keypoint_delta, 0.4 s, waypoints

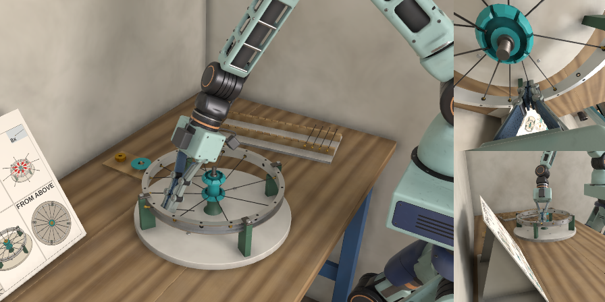R -99 671 898, -37 89 -28, 60 -1 -80, 0. Base. Camera 752, 2 51 86, 100 -3 0

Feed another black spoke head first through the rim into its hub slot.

R475479481553522535548522542 B500500500
